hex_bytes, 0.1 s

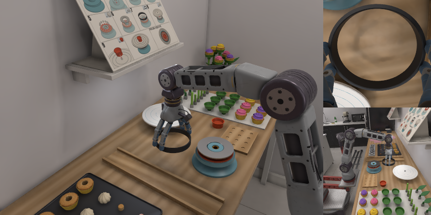R 31 575 826, 0 100 0, -73 0 -68, 126, tips 19 -76 145, 18 76 145, -18 76 145, -18 -75 145. Camera 652, -1 47 88, 100 2 0

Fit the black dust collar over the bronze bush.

8EE78A7767FF7FC7EB0BF800800800800800800800800800800800800
